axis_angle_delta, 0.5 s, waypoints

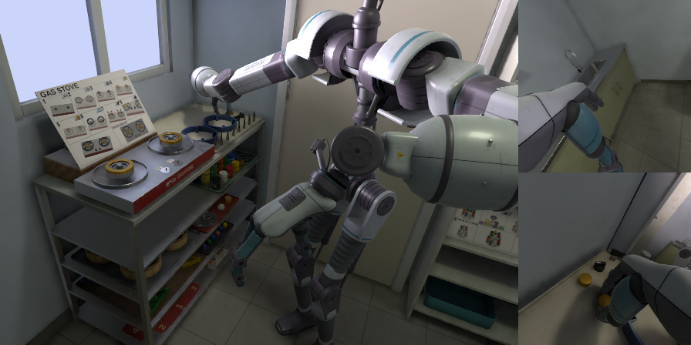R 114 -973 26, -11 -8 -99, -80 60 4, 29, tips 22 33 154, 30 81 155, 6 82 155. L 519 423 292, 0 0 -100, -100 0 0, 119, tips 22 14 152, 30 -130 154, 6 -130 154. Base. Camera 776 829 755, -40 -77 -50, -90 42 7

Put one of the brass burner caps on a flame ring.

right position: 0.1 -0.1 -0.3; rotation: -0.62 -0.68 0.38 0.2; gripper: 1.0; thumb: 0.1 2.0 -0.6; index: 0.0 -1.3 -0.4; middle: 0.0 -0.6 -0.3
left position: 0.1 -0.1 0.0; rotation: 0.99 0.13 -0.07 0.1
base: 0.0 0.0 0.0
